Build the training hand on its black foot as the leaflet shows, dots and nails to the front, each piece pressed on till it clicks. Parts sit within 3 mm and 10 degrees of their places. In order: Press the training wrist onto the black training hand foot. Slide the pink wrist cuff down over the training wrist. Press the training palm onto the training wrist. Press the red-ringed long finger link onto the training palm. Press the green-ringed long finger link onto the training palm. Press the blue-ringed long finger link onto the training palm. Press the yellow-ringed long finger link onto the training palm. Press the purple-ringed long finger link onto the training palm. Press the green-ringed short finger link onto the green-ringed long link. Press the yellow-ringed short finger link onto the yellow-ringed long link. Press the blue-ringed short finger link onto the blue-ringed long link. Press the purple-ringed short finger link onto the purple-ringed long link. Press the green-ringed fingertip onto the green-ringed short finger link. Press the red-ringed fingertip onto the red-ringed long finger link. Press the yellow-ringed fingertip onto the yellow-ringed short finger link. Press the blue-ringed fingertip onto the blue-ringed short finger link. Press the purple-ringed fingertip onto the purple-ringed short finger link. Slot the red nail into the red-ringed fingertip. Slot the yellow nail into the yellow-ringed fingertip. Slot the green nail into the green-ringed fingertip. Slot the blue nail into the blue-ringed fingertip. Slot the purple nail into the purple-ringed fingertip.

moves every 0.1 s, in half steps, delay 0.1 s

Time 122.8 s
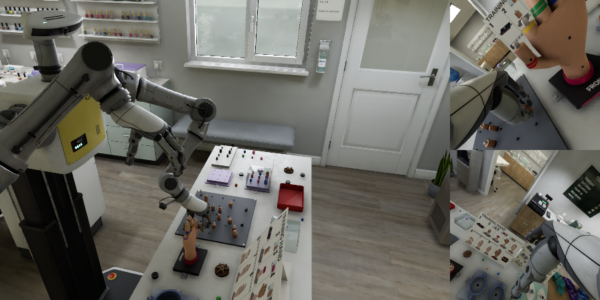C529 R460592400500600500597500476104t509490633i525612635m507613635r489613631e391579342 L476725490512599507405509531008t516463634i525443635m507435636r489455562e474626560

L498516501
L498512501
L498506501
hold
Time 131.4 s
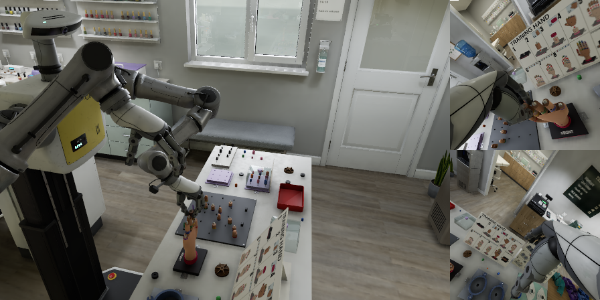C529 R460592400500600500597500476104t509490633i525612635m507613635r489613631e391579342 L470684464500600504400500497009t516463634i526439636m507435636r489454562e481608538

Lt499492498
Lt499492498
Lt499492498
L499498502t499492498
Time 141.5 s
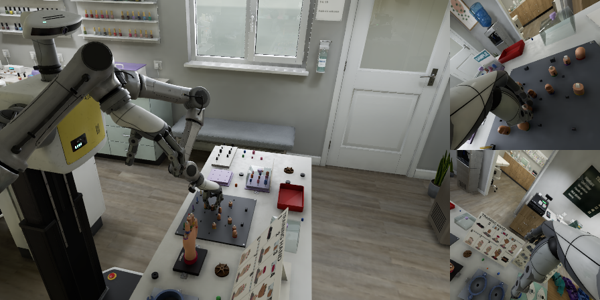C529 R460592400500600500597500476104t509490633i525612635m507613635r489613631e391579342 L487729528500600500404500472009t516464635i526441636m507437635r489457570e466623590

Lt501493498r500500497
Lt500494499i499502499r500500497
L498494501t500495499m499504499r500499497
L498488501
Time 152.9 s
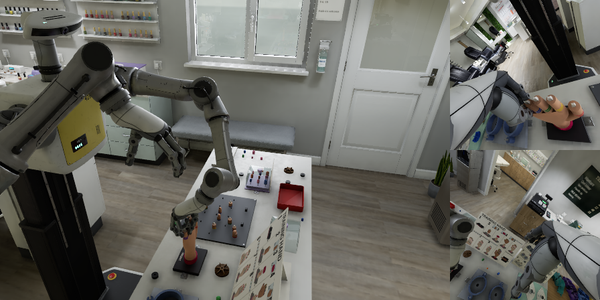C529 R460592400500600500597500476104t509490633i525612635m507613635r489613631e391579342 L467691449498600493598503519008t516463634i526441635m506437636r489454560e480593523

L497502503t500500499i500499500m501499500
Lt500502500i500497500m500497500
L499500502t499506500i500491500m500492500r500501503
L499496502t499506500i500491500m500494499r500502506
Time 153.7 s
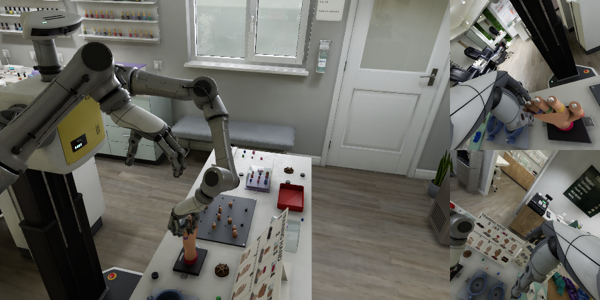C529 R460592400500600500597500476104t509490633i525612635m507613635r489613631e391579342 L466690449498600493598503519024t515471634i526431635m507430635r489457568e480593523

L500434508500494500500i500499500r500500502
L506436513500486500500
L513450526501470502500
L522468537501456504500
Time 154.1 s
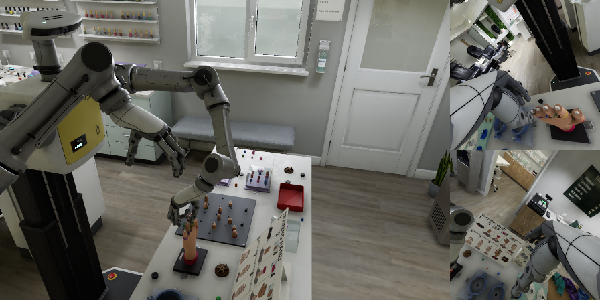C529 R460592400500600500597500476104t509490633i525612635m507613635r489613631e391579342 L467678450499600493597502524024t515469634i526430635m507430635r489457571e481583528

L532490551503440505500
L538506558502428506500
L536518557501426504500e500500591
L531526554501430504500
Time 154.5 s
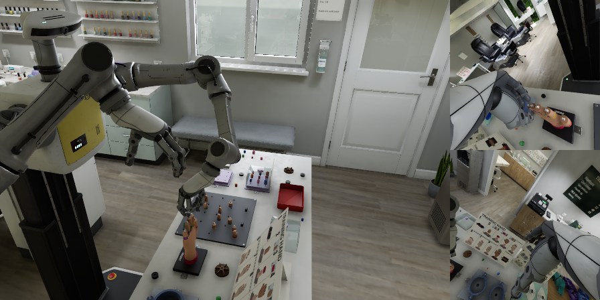C529 R460592400500600500597500476104t509490633i525612635m507613635r489613631e391579342 L475675460499600494575505566024t515470634i525430635m507430635r489457571e482579550

L527530547501432504500
L527536547501432502500
L529540546502430501500
L529542548502428501500
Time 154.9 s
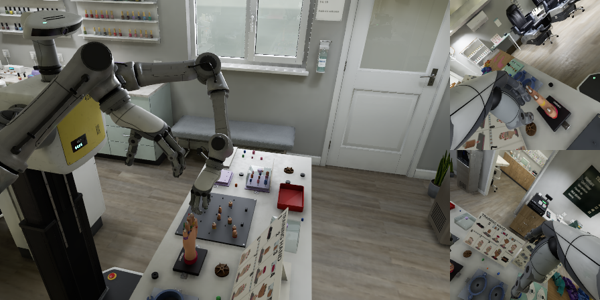C529 R460592400500600500597500476104t509490633i525612635m507613635r489613631e391579342 L481682470499600495535505594024t515470634i525430635m507430635r489457571e481581564

L529542546501428502500
L529544546501428502500
L529544546502428499500
L529544546502428499500
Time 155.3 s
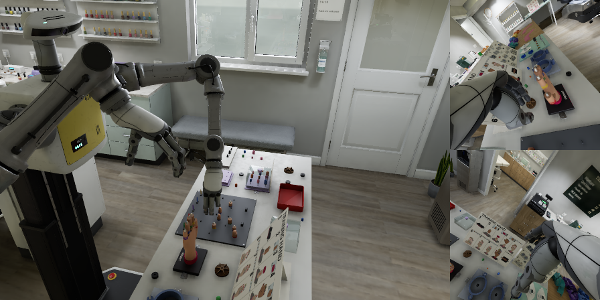C529 R460592400500600500597500476104t509490633i525612635m507613635r489613631e391579342 L487690478498600496490504599024t515470634i525430635m507430635r489457571e479585571

L527542547502428499500
L529542546502428499500e496538509
L529544546504428499500e497540505
L528544544504428499500e499544496
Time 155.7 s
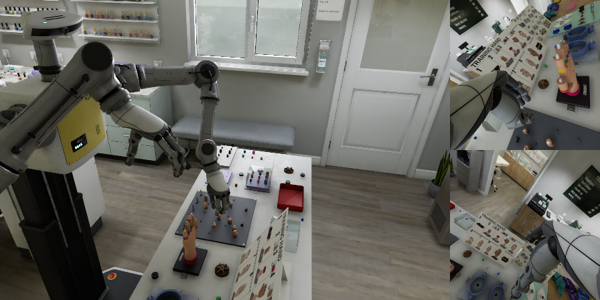C529 R460592400500600500597500476104t509490633i525612635m507613635r489613631e391579342 L493699488499600497442502582024t515470634i525430635m507430635r489457571e477592577

L526546545502428499500e498550494
L530542544502428499500e499548488
L528544544504428499500e501550479
L528542542504430499500e500550477
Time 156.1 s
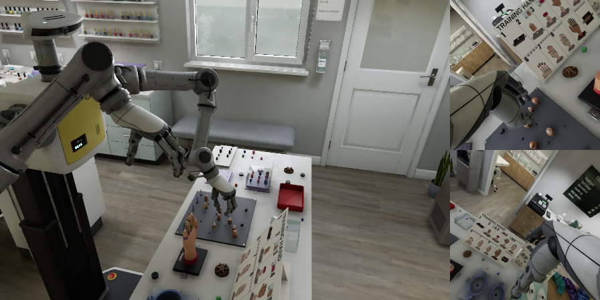C529 R460592400500600500597500476104t509490633i525612635m507613635r489613631e391579342 L500708497499600498409500542024t515470634i525430635m507430635r489457571e477601577

L525542541503432497500e500550475
L524536535503440497500e500544475
L517524524503458497500e499530482
L507512512502478499500e500518485
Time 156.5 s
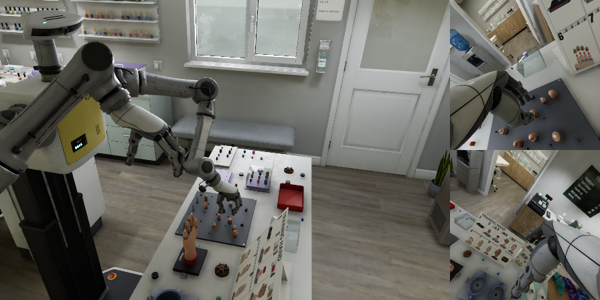C529 R460592400500600500597500476104t509490633i525612635m507613635r489613631e391579342 L506716505500600499400500496024t515470634i525430635m507430635r489457571e476610574

hold
L498500501
hold
hold
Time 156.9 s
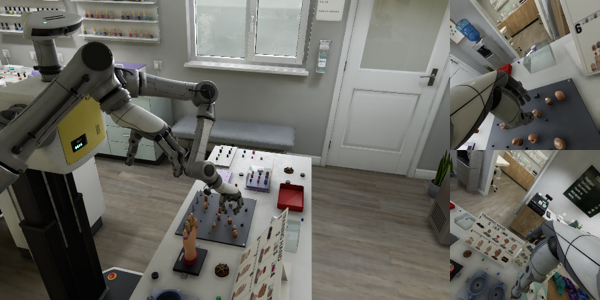C529 R460592400500600500597500476104t509490633i525612635m507613635r489613631e391579342 L507718507500600500401500486024t515470634i525430635m507430635r489457571e476612573

L498500501
hold
L498500499
hold
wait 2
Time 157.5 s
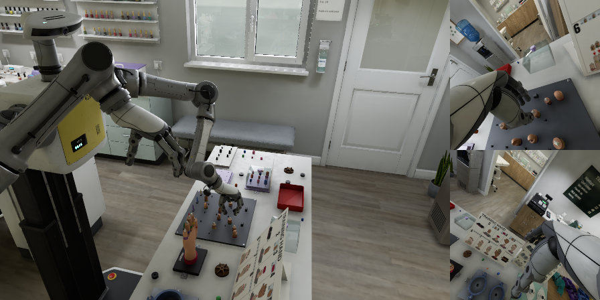C529 R460592400500600500597500476104t509490633i525612635m507613635r489613631e391579342 L507718507500600500401500486024t515470634i525430635m507430635r489457571e476612572

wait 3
L498500501500498500500
L498506501
L498518501
L497530503
L497538503
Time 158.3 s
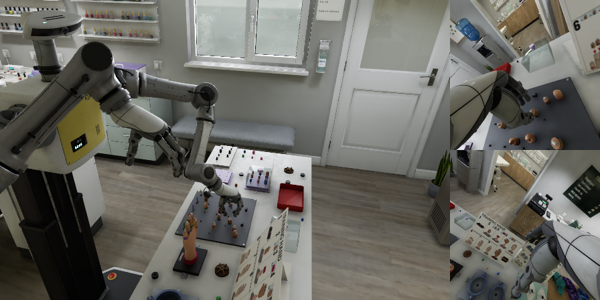C529 R460592400500600500597500476104t509490633i525612635m507613635r489613631e391579342 L507721506500600500401500485024t515470634i525430635m507430635r489457571e476614572

L497538503e496528485
L499532502
L501522502
L498512501
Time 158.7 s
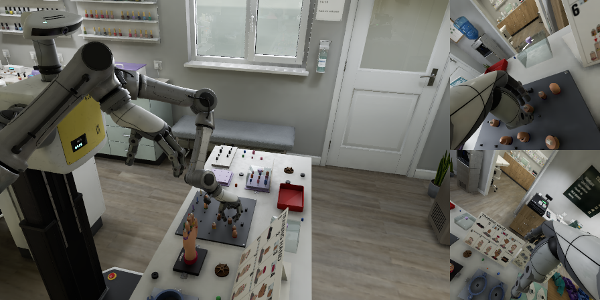C529 R460592400500600500597500476104t509490633i525612635m507613635r489613631e391579342 L507728507500600500401500485024t515470634i525430635m507430635r489457571e475619570

L498506501
hold
hold
Lt500499500i500502500m500501500
Lt501495500i500505500m500504500
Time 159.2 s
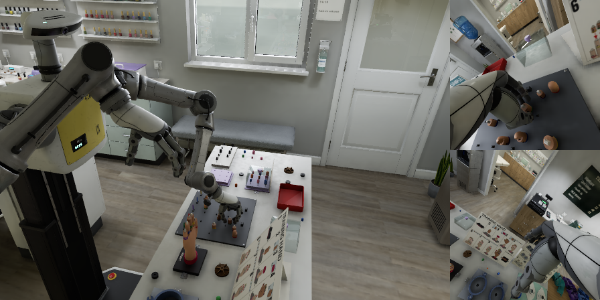C529 R460592400500600500597500476104t509490633i525612635m507613635r489613631e391579342 L507730506500600500401500485023t515469634i525430635m507430635r489457571e475621569

hold
Li500505500m500504500
Lt501496500i500505500m500504500
Li500505500m500504500
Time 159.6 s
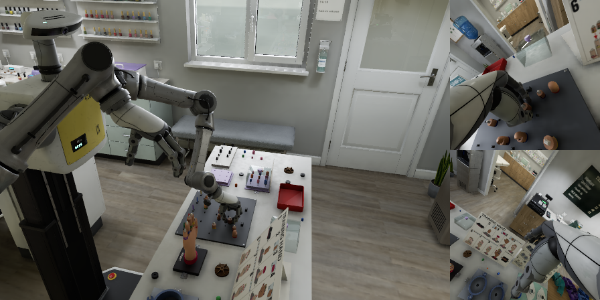C529 R460592400500600500597500476104t509490633i525612635m507613635r489613631e391579342 L507730506500600500401500485013t516465634i526436636m507434635r489457571e475621569

Lt500501500i500505500m500500501
Li500506500m500499500
Lt500496499i500501499m500502499
Lt501491498i499501499m500504498r500499497
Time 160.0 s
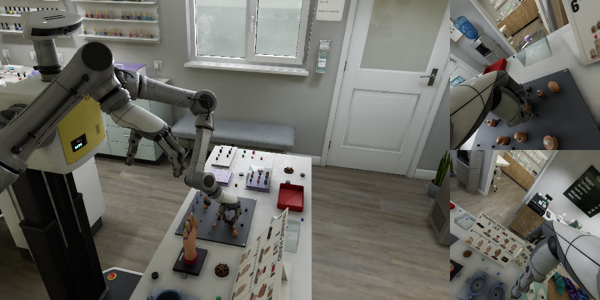C529 R460592400500600500597500476104t509490633i525612635m507613635r489613631e391579342 L507730506500600500401500485012t516466634i526440636m507435636r489457571e475621569

Lt501493499m500503499r500500497
L497496503r500500497
L497494503r500500497
L498488501
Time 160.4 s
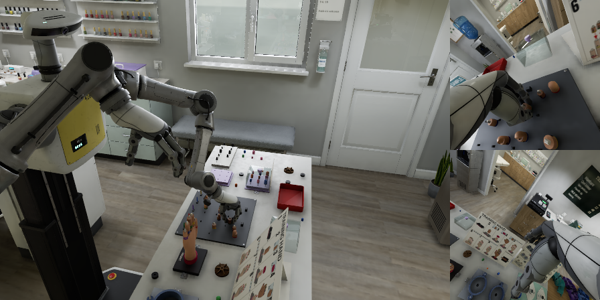C529 R460592400500600500597500476104t509490633i525612635m507613635r489613631e391579342 L506729507500600500401500485010t516464634i525439636m507435635r489457568e475621570

L500482500m500503499r500499498
L499472502r500499498
L499468502e507476502
L499472502
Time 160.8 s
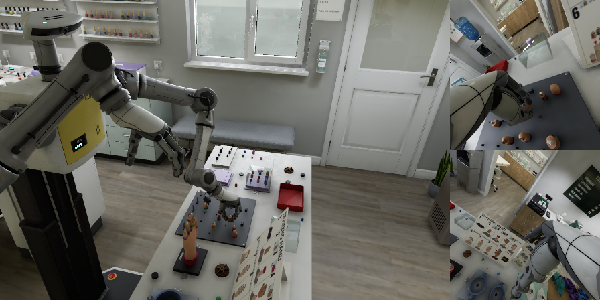C529 R460592400500600500597500476104t509490633i525612635m507613635r489613631e391579342 L506725507500600500401500485010t516464634i525439636m507435635r489455565e475617571

L500480500
L498490501
hold
hold
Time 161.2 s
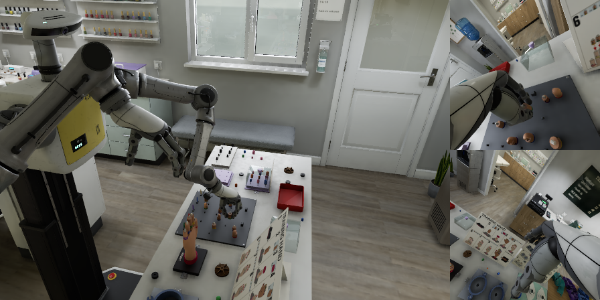C529 R460592400500600500597500476104t509490633i525612635m507613635r489613631e391579342 L506722507500600500401500485010t516464634i525439636m507435635r489455565e476615571

L496494499
L490484492500502500500
L477464475500508500500
L464442458500512500500e513468480
L455428448502514499500e517458471
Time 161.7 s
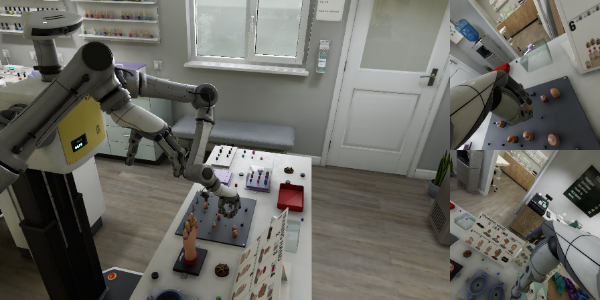C529 R460592401500600500597500476104t509490633i525612635m507613635r489613631e391579342 L504717503500600500401500489010t516464634i525439636m507435635r489455565e477612570

L452422443502514499500t500494498i500503499m500504499r500500499e516456469
L451420439502516499500t500493498r500499499e515456465
L449420439502516501500t500493498m500504498r500499498e515454463
L449420441502516501500t500493498e513456457
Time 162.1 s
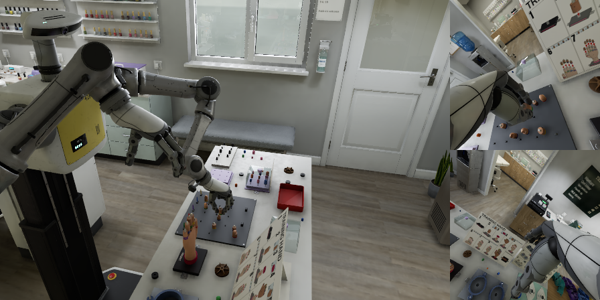C529 R460592400500600500597500476104t509490633i525612635m507613635r489613631e391579342 L495704492501600501400501498010t516463634i526439636m507435636r489455564e479605565

L450420443502514501500t500493498e512452453
L452422443502514501500t500493498r500500499e510452454
L451426441502514501500e508456452
L449434439501516502500e508460444
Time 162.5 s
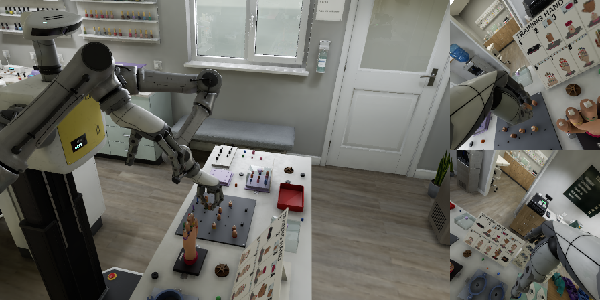C529 R460592400500600500597500476104t509490633i525612635m507613635r489613631e391578342 L484685479501600502400500510010t516463634i526439636m507435635r489454562e482593554

Re504508501 L444444436500516500500e503466435
L440464431502514499500e502482423
Re502498501 L442478431502512501500e497498420
L458492451501510502500e500504446
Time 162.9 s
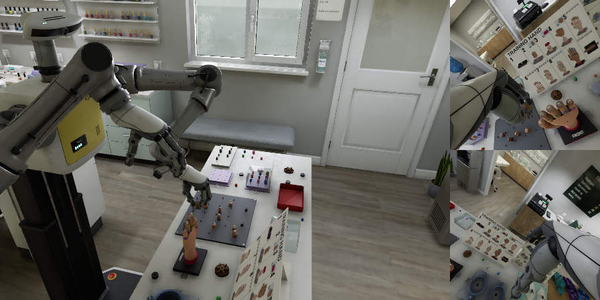C529 R460592400500600500597500476104t509490633i525612635m507613635r489613631e391579342 L473676465501600503402500520010t516463634i526439636m507435635r489454562e483589539

L477496477
L491502496500502500500
hold
hold
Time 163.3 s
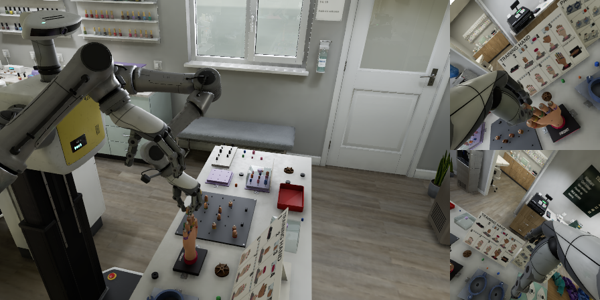C529 R460592400500600500597500476104t509490633i525612635m507613635r489613631e391578342 L468675459501600504403500523010t516463634i526439636m507435635r489454562e482589535

hold
hold
hold
hold
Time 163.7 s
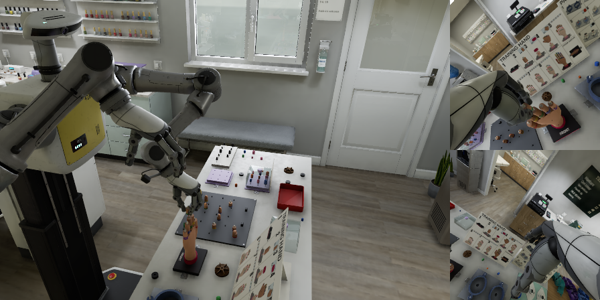C529 R460592400500600500597500476104t509490633i525612635m507613635r489613631e391578342 L468675459501600504403500523010t516463634i526439636m507435635r489454562e482589535

hold
hold
hold
L499496502
L497496505
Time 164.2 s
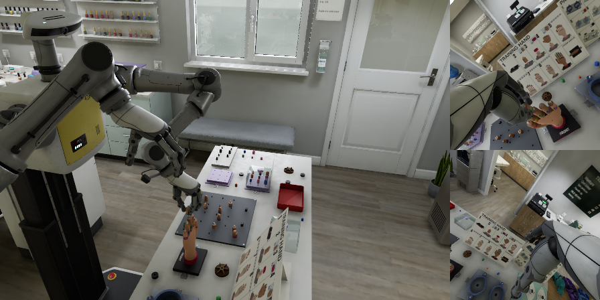C529 R460592400500600500597500476104t509490633i525612635m507613635r489613631e391578342 L468675459501600504403500523010t516463634i526439636m507435635r489454562e482589535

hold
hold
hold
L501500502
L500500500
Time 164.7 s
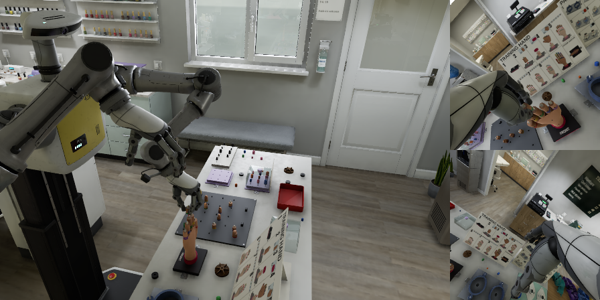C529 R460592400500600500597500476104t509490633i525612635m507613635r489613631e391578342 L468675460501600504403500524010t516463634i526439636m507435635r489454562e482589536

L499504498499502498500
L499508498
L498510501
L499512502
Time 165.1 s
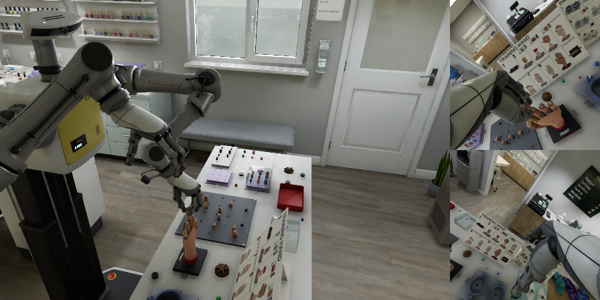C529 R460592400500600500597500476104t509490633i525612635m507613635r489613631e391578342 L469676459501600504403500524010t516463634i526439636m507435635r489454562e482590535

L499512502
L499510502
L499506502
L499504502
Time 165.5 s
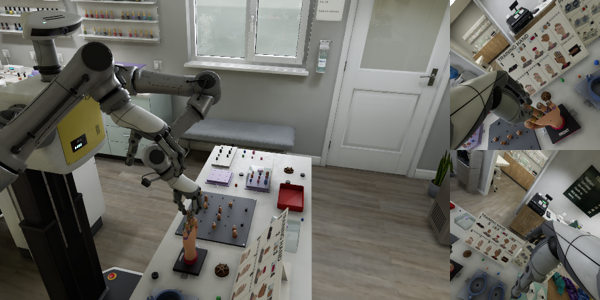C529 R460592400500600500597500476104t509490633i525612635m507613635r489613631e391578342 L469679459501600504403500524010t516463634i526439636m507435635r489454562e482592535

hold
hold
hold
Lt502488496i498506498m499507497
Lt502480493i498509496m499511495
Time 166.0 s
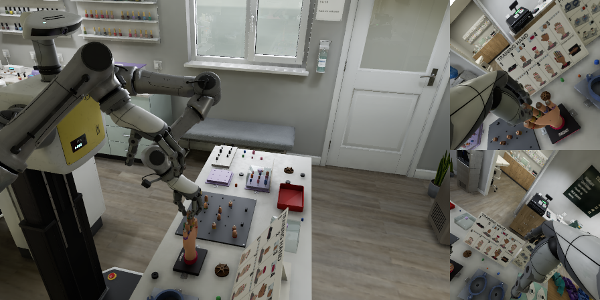C529 R460592400500600500597500476104t509490633i525612635m507613635r489613631e391578342 L469680459501600504403500524010t516463634i526439636m507435635r489454562e482593535

L499500502t503478492i498511496m499512495
L499504502t502482494i498509497m499511496r500499499
L499508504t502486495i498506498m499509496
L497512505t502485495
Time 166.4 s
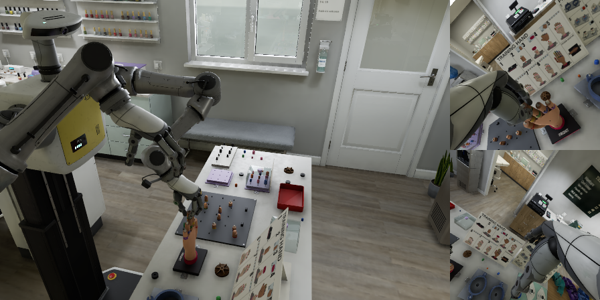C529 R460592400500600500597500476104t509490633i525612635m507613635r489613631e391578342 L469680459501600503403501524007t517462634i526441635m507436635r489454562e482593535

L497514505t502482494i498507497m500510496r500500499
L499516504t502480493i498508497m500511496
L499516504t502479492i498509496
Lt502479492m500511495
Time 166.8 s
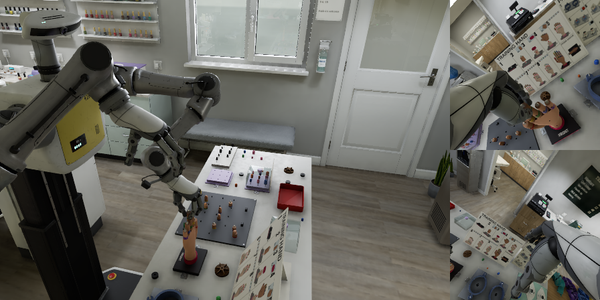C529 R460592400500600500597500476104t509490633i525612635m507613635r489613631e391578342 L469681459502600503403501525007t517462634i525441635m506436635r489454560e482594535

Lt502479492m500510496
Lt502479492
Lt502479492
L499508504t502479492i498509497e500502500
L499502504t502479492e500498500
L499498504t502479493m500511496e501496502
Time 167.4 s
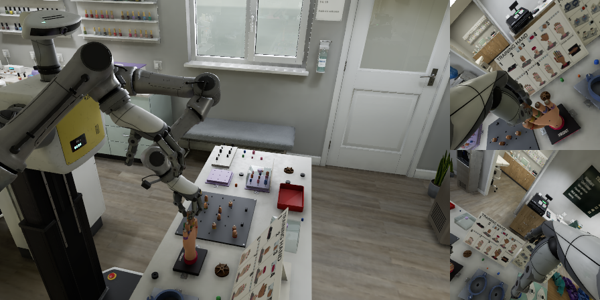C529 R460592400500600500597500476104t509490633i525612635m507613635r489613631e391579342 L469680459502600503403501525007t517461634i525440635m506436635r489454560e482594535

L497494505t502479492i498510496e501496502
L497494505t502479492e501496502
Lt502482494i499509497m500510496e501496502
Lt502480493i498510496m500511495
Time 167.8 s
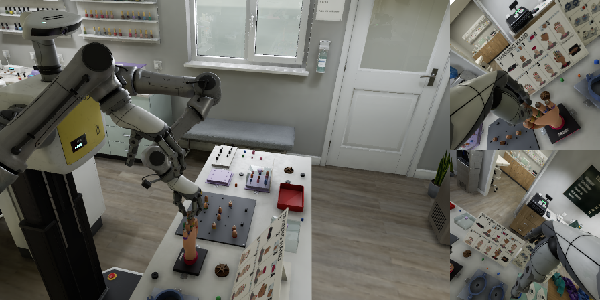C529 R460592400500600500597500476104t509490633i525612635m507613635r489613631e391578342 L469680459501600504403500524007t517462634i525440635m507436635r489454560e482593535

Lt502479492
Lt502484494i498507497m499509496
Lt500495498i500503499m500503499
Lt500501500i501500500m500499500
L499498504i500499500
L499500504t500501500m500499500
L499502502i499499500m500499500
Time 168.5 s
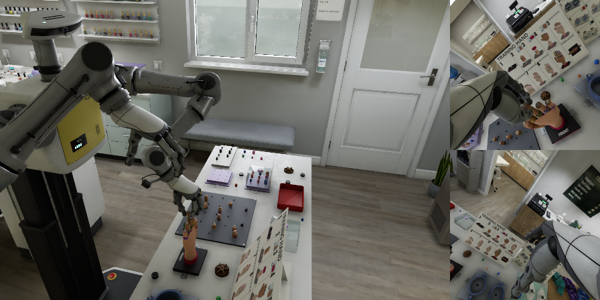C529 R460592400500600500597500476104t509490633i525612635m507613635r489613631e391578342 L469680459501600503403500524011t516463634i527439635m507434636r489454560e482593535

Lt500503500i500497500m500497500
Lt499507500i500490500m500493500r500501503
L499498504i500489500r500501506
L499492502t499503500i499493500m500498500r500501506
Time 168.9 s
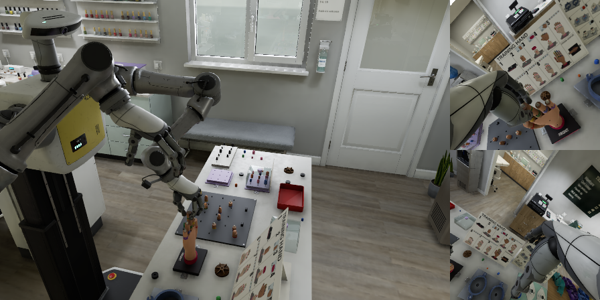C529 R460592400500600500597500476104t509490633i525612635m507613635r489613631e391578342 L469680459501600504403500524021t516468634i526433635m507429636r489454562e482593535

L499486504i499499500m500502500r500501506
L505474519498504501500r500501505
L517470539498510501500r500501504e505468557
L533492568498520501500e504472594
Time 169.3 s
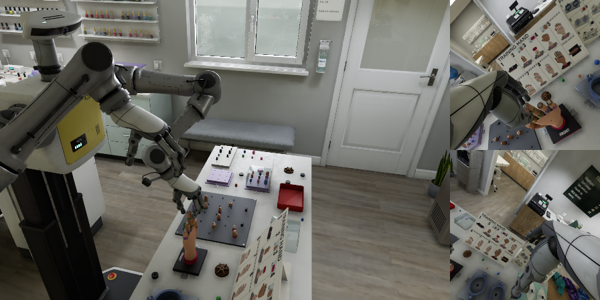C529 R460592400500600500597500476104t509490633i525612635m507613635r489613631e391578342 L470677461501600503403500526024t515470634i525429635m507430636r489456569e483589540

L543524590498528501500r500501501e495494619
L543554590499528502500e492520618
L535570578499526502500e485534599
L532584566498528501500e483544583
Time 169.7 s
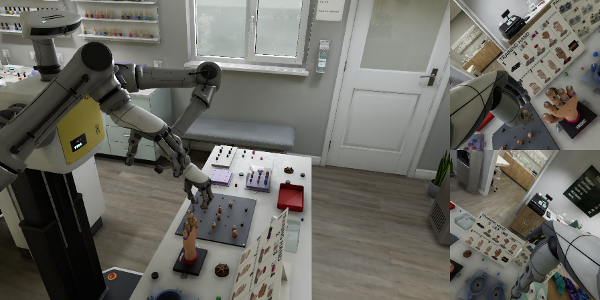C529 R460592401500600500597500476104t509490633i525612635m507613635r489613631e391579342 L478683477501600502410500543024t515470634i525429635m507430636r489457571e481591563

L531594562498528501500e479552578
L530600565498528501500e476556573
L530600566498530501500e474554565
L530596565496528501500e473554555
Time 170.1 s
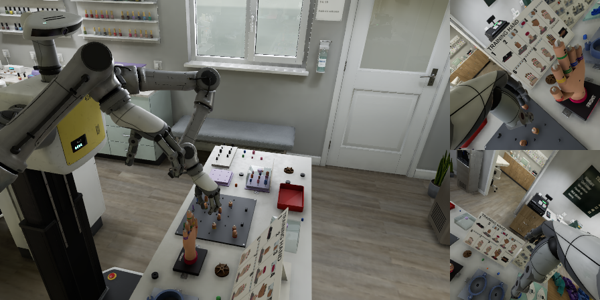C529 R460592400500600500597500476104t509490633i525612635m507613635r489613631e391578342 L485702490501600502420500560024t515470634i525429635m507430636r489457571e477601577

L528586559497524503500e473554547
L517558541498516501500
L508530523498508501500
L502510508
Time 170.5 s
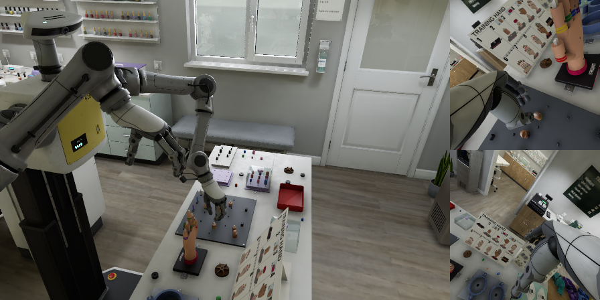C529 R460592401500600500597500476104t509490633i525612635m507613635r489613631e391578342 L490717499500600501430500571024t515470634i525429635m507430636r489457571e473608583

L501502502500502500500
hold
hold
hold
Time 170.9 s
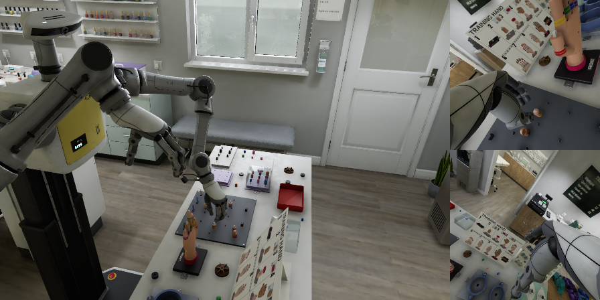C529 R460592400500600500597500476104t509490633i525612635m507613635r489613631e391578342 L490718500500600500431500573024t515470634i525429635m507430636r489457571e472609585

L498498501
L498498499
L497498497
hold
hold
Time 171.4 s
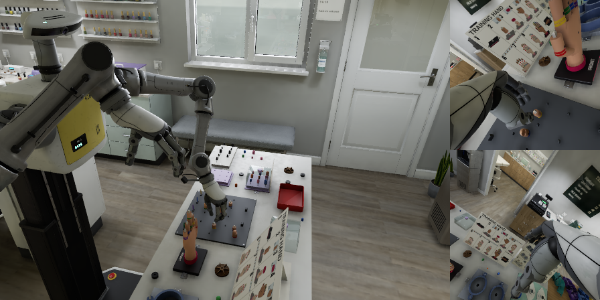C529 R460592400500600500597500476104t509490633i525612635m507613635r489613631e391578342 L490718500500600500431500573024t515470634i525429635m507430636r489457571e472609584

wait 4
L498500501
L496504501
L494516502
L492530502500498500500
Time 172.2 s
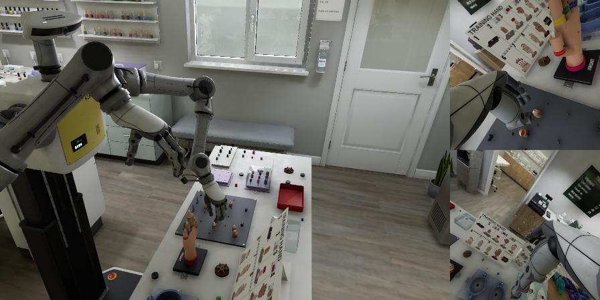C529 R460592400500600500597500476104t509490633i525612635m507613635r489613631e391578342 L490720500500600500431500572024t515470634i525429635m507430636r489457571e472611584

L494540502
L496540501e494538491
L498534501e494532491
L498524501e496524493
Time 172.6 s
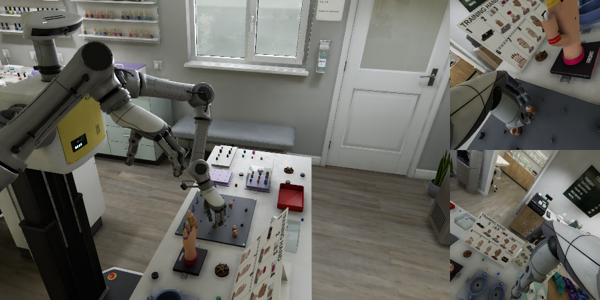C529 R460592400500600500597500476104t509490633i525612635m507613635r489613631e391578342 L489728500500600501431499572024t515470634i525429635m507430636r489457571e471618583

L499514502e497514497
L496506501e499508496
L498500501e499504498
Le499502498
